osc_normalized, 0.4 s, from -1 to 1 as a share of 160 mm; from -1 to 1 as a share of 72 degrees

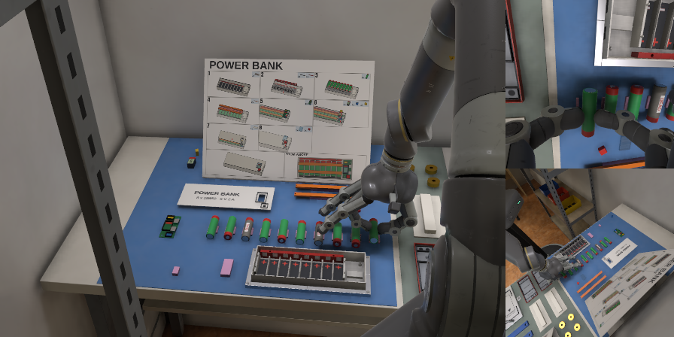R 470 -296 31, 13 12 -98, 71 68 17, 11, tips 0 -19 158, 30 109 169, 0 15 160, -30 108 169. Base. Camera -150 449 860, 67 -47 -57, -60 -79 -5

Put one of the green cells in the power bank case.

[0.160, 0.458, 0.117, 0.023, -0.023, 0.000, 1.00, 0.000, 0.000, 0.000, 0.000, 0.000, 0.000, 0.000, 0.000, 0.000, 0.000, 0.000, 0.000, 0.000, 0.000, 0.000]
